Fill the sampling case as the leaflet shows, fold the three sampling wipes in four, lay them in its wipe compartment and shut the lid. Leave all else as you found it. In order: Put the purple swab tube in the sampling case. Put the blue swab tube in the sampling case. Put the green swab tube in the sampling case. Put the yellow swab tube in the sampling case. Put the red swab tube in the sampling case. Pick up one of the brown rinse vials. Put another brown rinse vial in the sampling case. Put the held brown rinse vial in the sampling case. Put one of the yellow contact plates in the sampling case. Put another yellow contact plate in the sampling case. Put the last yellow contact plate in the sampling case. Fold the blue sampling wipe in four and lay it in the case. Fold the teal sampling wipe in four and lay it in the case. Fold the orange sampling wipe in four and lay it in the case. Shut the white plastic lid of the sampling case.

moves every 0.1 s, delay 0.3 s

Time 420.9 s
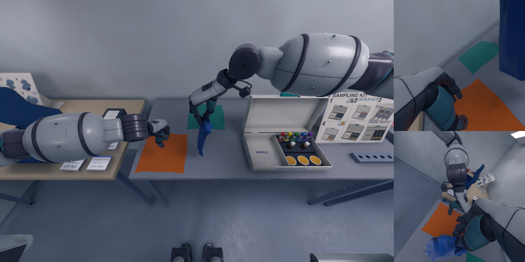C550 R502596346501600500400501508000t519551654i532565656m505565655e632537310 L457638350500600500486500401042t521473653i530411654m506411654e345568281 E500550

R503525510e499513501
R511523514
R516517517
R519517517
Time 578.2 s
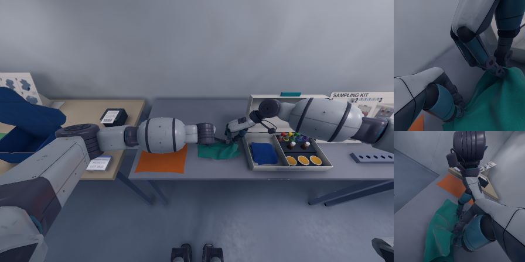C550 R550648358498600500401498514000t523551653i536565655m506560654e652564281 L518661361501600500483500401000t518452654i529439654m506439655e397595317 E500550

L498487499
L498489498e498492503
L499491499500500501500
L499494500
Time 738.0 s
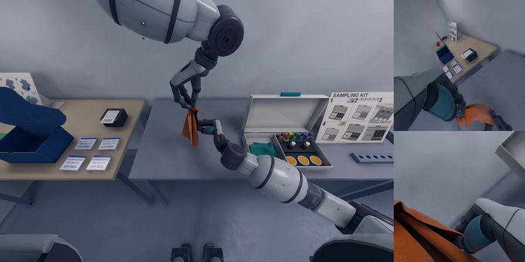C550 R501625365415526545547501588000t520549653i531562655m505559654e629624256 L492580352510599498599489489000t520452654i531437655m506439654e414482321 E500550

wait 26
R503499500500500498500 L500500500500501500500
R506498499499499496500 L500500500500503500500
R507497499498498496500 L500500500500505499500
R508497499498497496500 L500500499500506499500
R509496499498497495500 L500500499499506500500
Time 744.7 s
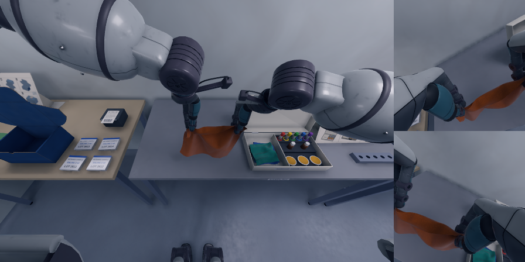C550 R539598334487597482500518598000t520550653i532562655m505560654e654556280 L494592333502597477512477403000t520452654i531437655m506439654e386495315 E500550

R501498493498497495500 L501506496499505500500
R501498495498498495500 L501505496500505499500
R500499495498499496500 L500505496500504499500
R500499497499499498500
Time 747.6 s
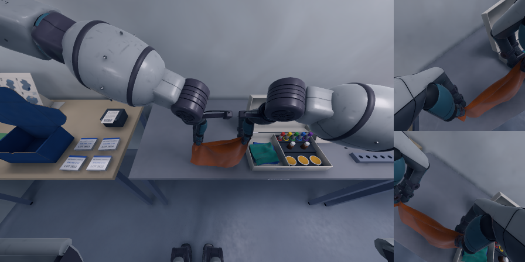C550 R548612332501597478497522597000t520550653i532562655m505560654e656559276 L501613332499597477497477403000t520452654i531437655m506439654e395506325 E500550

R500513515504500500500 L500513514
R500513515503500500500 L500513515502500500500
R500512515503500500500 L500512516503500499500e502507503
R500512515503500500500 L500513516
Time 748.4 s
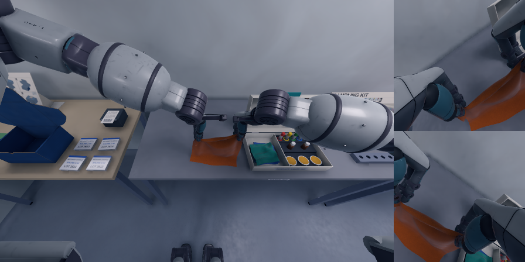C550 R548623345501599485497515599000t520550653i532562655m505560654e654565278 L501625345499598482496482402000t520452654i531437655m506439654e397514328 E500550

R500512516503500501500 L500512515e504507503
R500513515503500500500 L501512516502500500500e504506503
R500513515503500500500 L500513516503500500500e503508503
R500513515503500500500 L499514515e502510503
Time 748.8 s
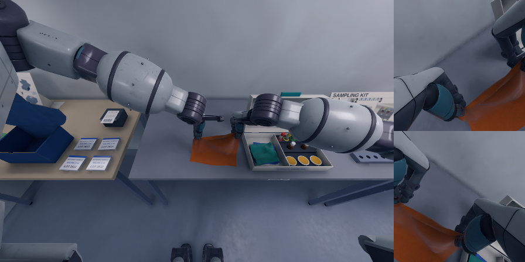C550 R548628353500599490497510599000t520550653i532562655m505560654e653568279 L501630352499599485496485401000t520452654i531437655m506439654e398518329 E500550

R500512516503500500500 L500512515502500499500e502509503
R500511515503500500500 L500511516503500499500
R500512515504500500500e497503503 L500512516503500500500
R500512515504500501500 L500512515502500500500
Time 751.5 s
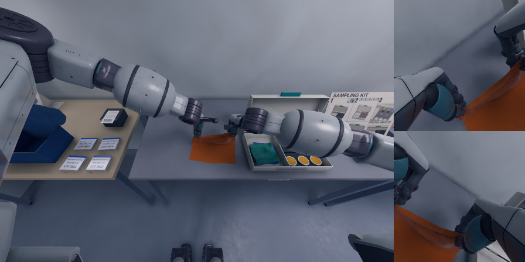C550 R548642362500600502504498600000t520550653i532562655m505560654e649576280 L500643363499599484491484402000t520451654i531437655m506438655e399526331 E500550

R498505483501500500500e503500495 L498505486493500501500
R498506484502500500500e502503494 L497507487493500501500
R498508484502500500500e502505493 L498508488493500500500
R498510485502500500500e501506493 L498510488493500500500
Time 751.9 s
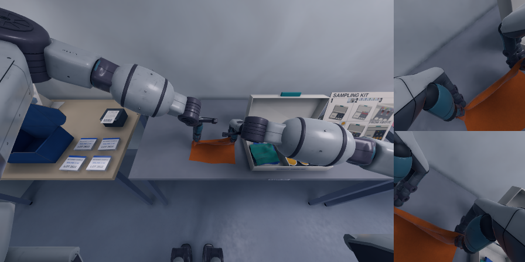C550 R547643354500600504507496600000t520550653i532562655m505560654e650577277 L499645356497596474490473404000t520451654i531437655m506438655e399526331 E500550

R498510487 L498510489494500501500
R499512487501500500500 L498511490495500501500
R499514488501500500500 L498513490495500501500e503505502
R499514489501500500500 L498512491496500500500e503505502
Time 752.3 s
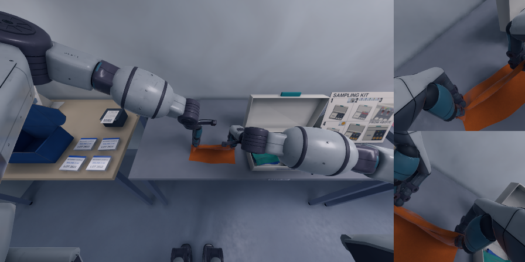C550 R546647348500600507507493599000t520550653i532562655m505560654e651579275 L498648350497593464490464407000t520451654i531437655m506438655e399528331 E500550

R499513491 L499511493497500500500
R499512493 L498511494
R499508496 L499507496499500500500
R499506498 L499505497
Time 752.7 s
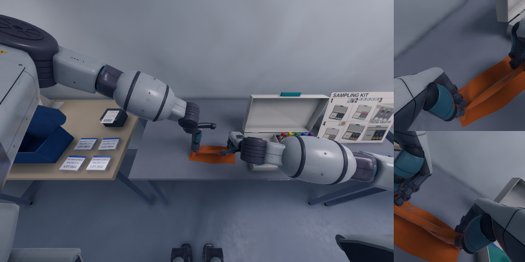C550 R545653343500600509507491599000t520550653i532562655m505560654e651583272 L497653346496591458490458410000t520451654i531437655m506438655e399531332 E500550

R500504498
hold
hold
hold
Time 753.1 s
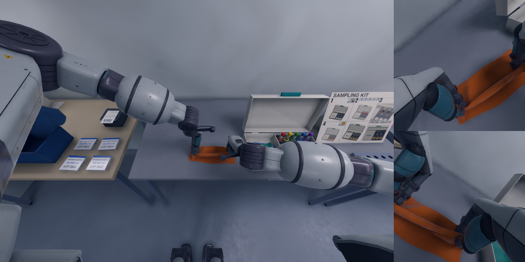C550 R545656341500600509507491599000t520550653i532562655m505560654e651584271 L497656344496590457491456410000t520451654i531437655m506438655e400532332 E500550

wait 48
R500499502 L501499502
R500496503 L501497504
R501493506 L501493506501500500500
R501490509 L501490509502500500500
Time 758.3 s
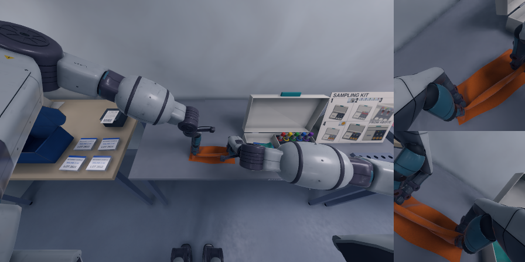C550 R545656341500600509507491599000t520550653i532562655m505560654e651584271 L497656344496590457491457410000t520451654i531437655m506438655e400532332 E500550

R501487512499500499500e499491507 L502488512503500500500
R501486514e499490509 L502488514504500500500
R502487516499500500500 L502489516505501500500
R502491516 L502493516505501500500
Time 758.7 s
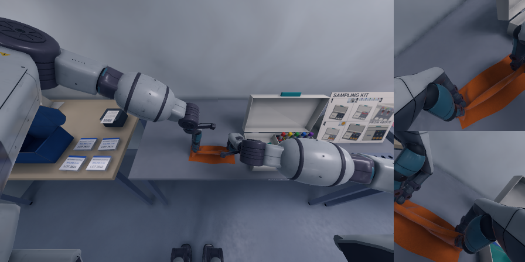C550 R546652345501600508507492599000t520550653i532562655m505560654e651582274 L498653348496591459490459409000t520451654i531437655m506438655e400530332 E500550

R502491519499500500500 L503492519506500500500e503494501
R502494520498500500500 L502494519506500499500e503495501
R502497520 L502498518506500499500e502500501
R502500520499500500500 L502501518506500499500e503503501
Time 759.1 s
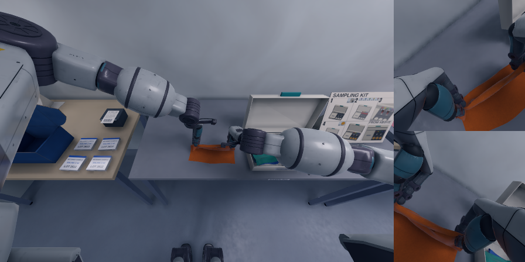C550 R546647352501600506507494600000t520550653i532562655m505560654e650579277 L499649356496594467490466406000t520451654i531437655m506438655e401527332 E500550

R503502521498500500500 L503503519506500499500
R503504520 L502505518505500500500
R502507519499500500500 L502508517504500500500
R502507518499500500500 L502508518504500499500
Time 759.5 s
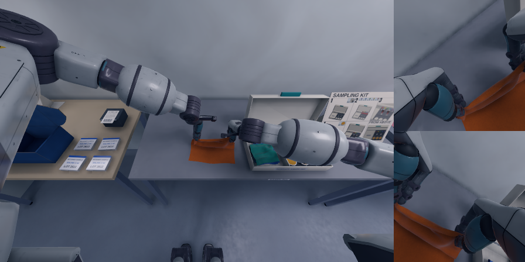C550 R548647361501600503507497600000t520550653i532562655m505560654e648578281 L500649365497597475489475404000t520451654i531437655m506438655e402528332 E500550

R502507516 L501508516504500499500
R501506514499500500500 L501507513503500500500e505504502
R501505509 L501505509502500500500e505501502
R501503506 L501503505502500500500
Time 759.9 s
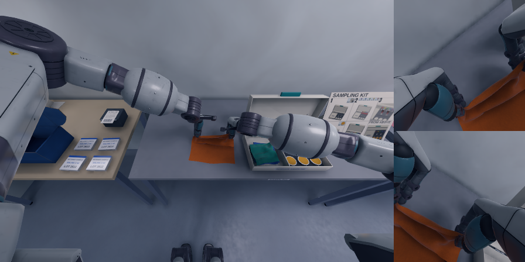C550 R549650369501600501507499600000t520550653i532562655m505560654e646580283 L501652372498598480489480403000t520451654i531437655m506438655e403532333 E500550

hold
hold
hold
hold
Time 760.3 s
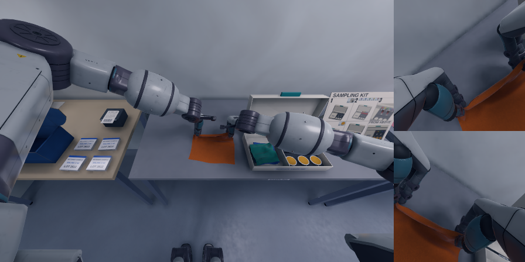C550 R549652372501600500507500600000t520550653i532562655m505560654e644580285 L501654375497598482489482402000t520451654i531437655m506438655e405532334 E500550

hold
L500500501
hold
L500500500
hold
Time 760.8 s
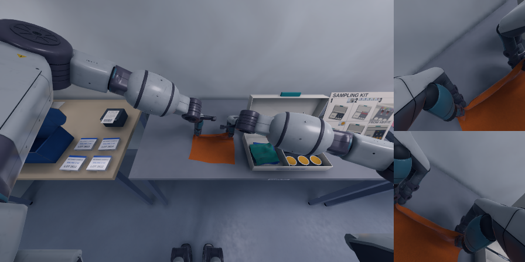C550 R549652372501600500507500600000t520550653i532562655m505560654e644580285 L501654375497598482489482402000t520451654i531437655m506438655e405532334 E500550

R500500499 L500500499
R500499497 L500500498
R500498494500501501500e502496499 L499499496499500500500
R499498491 L499498494498500500500
R498497489 L498497491498500500500
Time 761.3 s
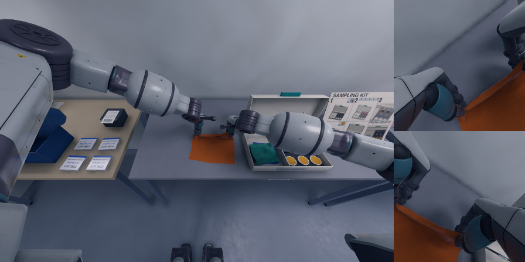C550 R549652371501600500507500600000t520550653i532562655m505560654e645580285 L501654375497598482489482402000t520451654i531437655m506438655e405532334 E500550

R498497486500501500500 L498497489497500500500
R498497486501501500500 L498497489496501500500
R498498486 L498498489496501500500
R498500485501500500500 L498499488496500500500e499495499
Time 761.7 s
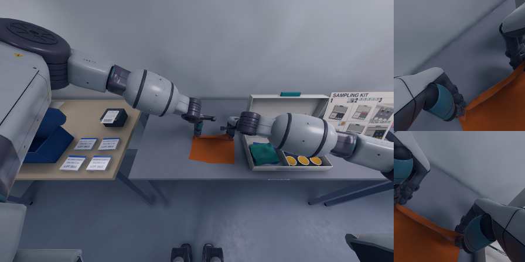C550 R548651367500600501508499600000t520550653i532562655m505560654e646579283 L500653372497598480489480403000t520451654i531437655m506438655e403532333 E500550

R498501485501501500500 L498500488496500501500
R498501485 L499500488496500501500
R498502485501500500500 L498502488495500501500
R498503486 L498503488495500500500
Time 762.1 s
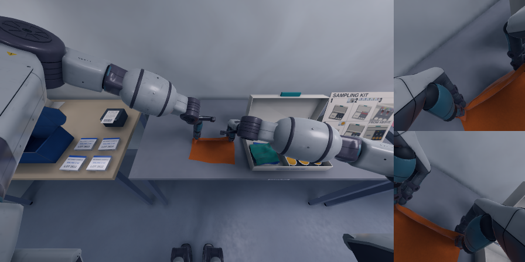C550 R547650361500600503509497600000t520550653i532562655m505560654e648580280 L500652367497597474488474404000t520451654i531437655m506438655e402530333 E500550

R498504486501500500500 L498503488495500500500
R498505486e502501496 L498504489495500501500
R499506487501500500500e502501497 L499505490496500501500
R499507488e501503496 L499506489496500500500
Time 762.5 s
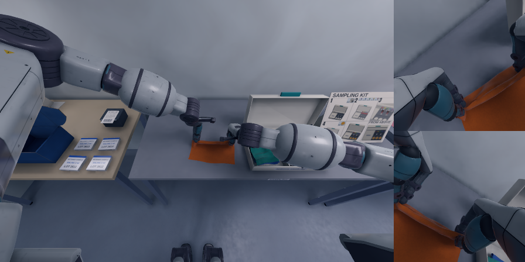C550 R546651355500600504509496599000t520550653i532562655m505560654e649582277 L499653361497595468489468406000t520451654i531437655m506438655e401530332 E500550

R499508488501500500500e500504495 L498506490497500500500
R499507490 L498504492498500501500
R499507491 L499505493498500501500
R499504494 L500503496498500500500
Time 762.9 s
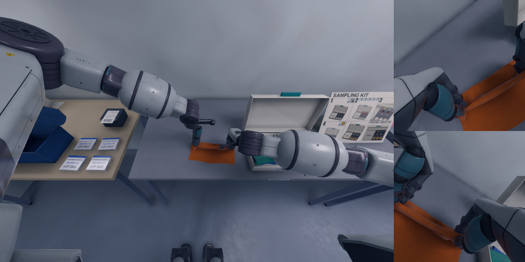C550 R545653349500600506509494599000t520550653i532562655m505560654e649582275 L498655356496592462489462408000t520451654i531437655m506438655e401531332 E500550

R499502497 L500501498
hold
hold
hold
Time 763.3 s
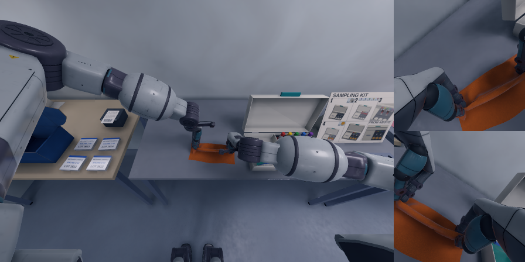C550 R545656346500600506509494599000t520550653i532562655m505560654e649584274 L498656353495591460489459409000t520451654i531437655m506438655e401532333 E500550

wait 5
L500500499501500500500
R500500499 L500499498502501500500
R500501498 L499498496503501500500e499496499
R500501497 L499498494505500500500
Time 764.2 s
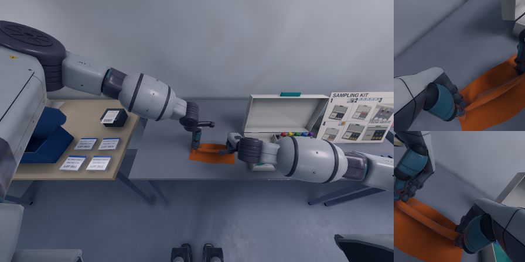C550 R545656346500600506509494599000t520550653i532562655m505560654e649584274 L498656353496591460489459409000t520451654i531437655m506438655e401533332 E500550

R500501497500500499500 L499500494507500499500e490509497
R500502496 L499502494509500499500e484521495
R499503497499500500500 L498504497510500499500e487520496
R499503498499500500500 L499504499510500499500e493513497
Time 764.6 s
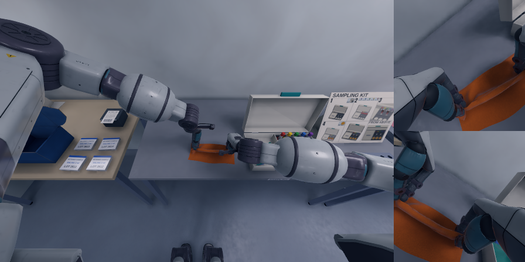C550 R545656345500600506509494599000t520550653i532562655m505560654e649584274 L497656352495594466488465407000t520451654i531437655m506438655e399533332 E500550

R500505499498500500500 L500507498510500499500e496512498
R501506500 L501506498510500499500e497512498
R501505500498500500500 L500506499510500498500e497513499
R500505500498500500500 L500506499510500498500e497513499
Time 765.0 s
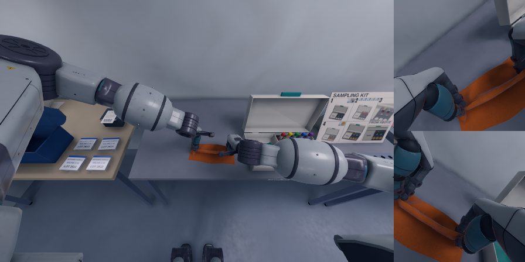C550 R545658343501600505509495599000t520550653i532562655m505560654e649584274 L497658351497598479488479403000t520451654i531437655m506438655e395540330 E500550

R500504500498500500500 L500505498509500499500
R500502501 L499503499507500500500
R500503500499500500500 L500504499505500500500
R500502500 L500502500
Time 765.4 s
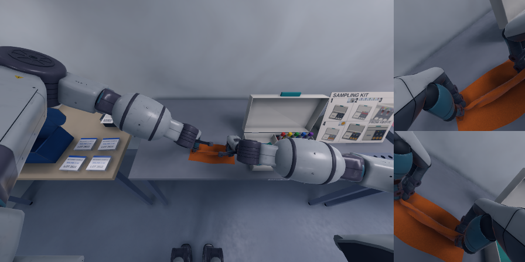C550 R545660343501600502509498600000t520550653i532562655m505560654e649585275 L497660351500600494488494401000t520451654i531437655m506438655e394545330 E500550

L500502500501500500500
R501502500
hold
hold
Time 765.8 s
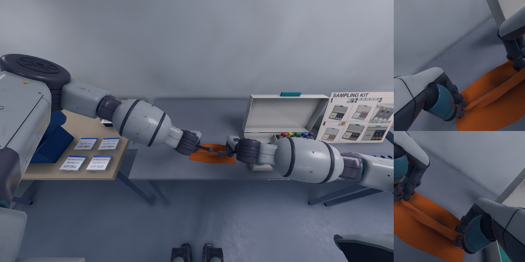C550 R545660343501600501509499600000t520550653i532562655m505560654e649585275 L497661351500600500488500401000t520451654i531437655m506438655e394548330 E500550

hold
hold
R500501501
hold
R501501500
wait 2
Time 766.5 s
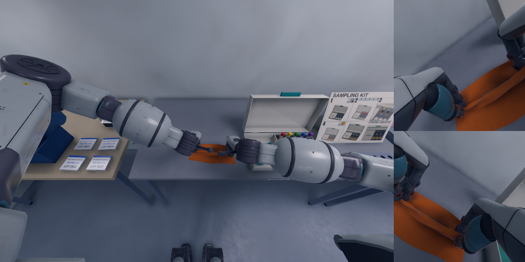C550 R545660343501600501509499600000t520550653i532562655m505560654e649585275 L497661351500600500488500401000t520451654i531437655m506438655e394548330 E500550

hold
R500501500t505527488i497481491m502493496 L500501500t505469487i498520491
R500501499t503516494i498491496m501500499 L499501498t504481492i498510495m500503496
R500501497t502506498i498499498m501503500 L499501496t503491497i499503498m500500498
R500500497t502496501i499507500m500509501 L500501495t503501500i501495500m500494500
R500499497t502498501i499504500m500506501 L500500496t503499500i501498499m500498500
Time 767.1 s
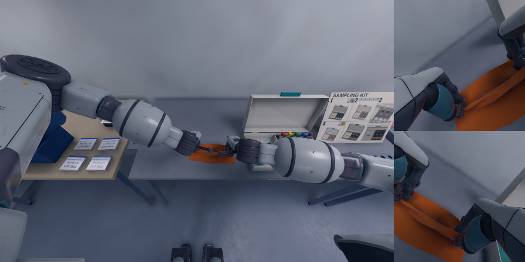C550 R545660343501600501509499600000t520550653i531562655m506560654e649585275 L497661351500600501488501401000t519451654i529437655m506438655e394548329 E500550

R500500496t502494501i499506499m500509500 L500500496t504503500i501495499m500495500
R500500496t501497500i500502499m500503500 L499500495t503508500i501492499m500493500
R500500497t500495500i500505500m500505500 L499500495t502513499i500488499m500490500
R499500497t499493500i500506501m500506501 L499500496t500512500i500489500m500489500
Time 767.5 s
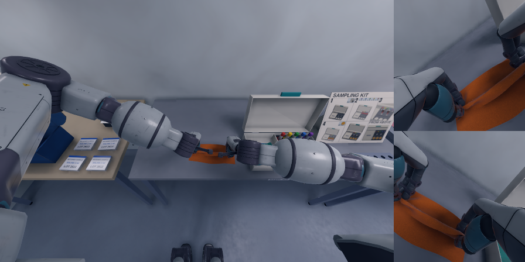C550 R545660342501600501509499600000t521548653i530568655m506568655e649585274 L497661349500600501488501401000t520451653i530433655m506433654e393548329 E500550

R499501496t499491500i500509501m500509500 Lt499511500i499490501m500489500
R499501496t500489500i500511500m500510500 Lm500492500
R500500496t500488500i500511500m500511500 Lt499504500
R500500496t500488500i500512500m500511500 Li500499500
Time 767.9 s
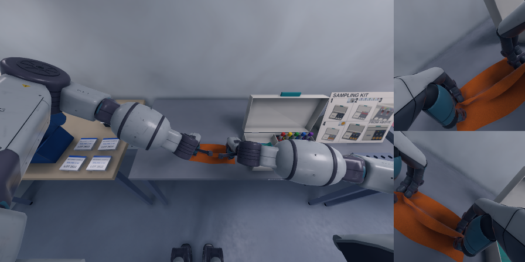C550 R545660340501600501509499600012t521542653i530574655m506575655e649585273 L496661347500600501488501401021t522463653i530421654m506422654e393549329 E500550

R500501497t500488500i500511500m500512500
R500501497t500490500i500510500m500510500 L500501500
R499500497
R499500497 L500501500
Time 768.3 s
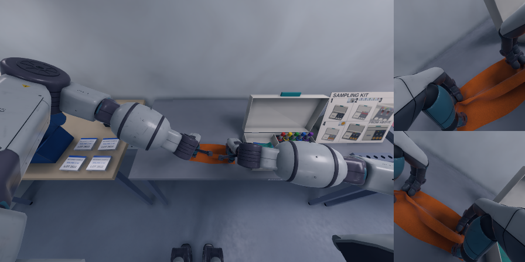C550 R545660339501600501509499600040t521528653i530588655m506588655e649585273 L496661347500600500488500401031t521468653i530416655m506416654e393549329 E500550

L500501500
hold
L500501500
hold
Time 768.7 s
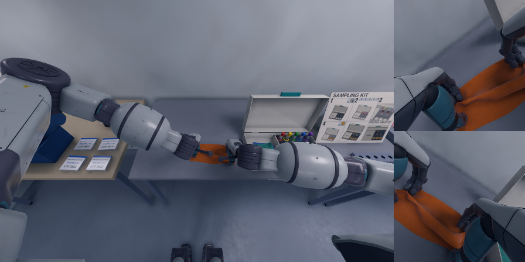C550 R544660337501600501509499600055t521520653i530596655m506596655e650586272 L496661347500600500488500401031t521468653i530416654m506416654e393549329 E500550

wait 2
R500499499499500500500 L500499500
R500498497 L500498500
R500496494 L500495500
R500495491 L501493500
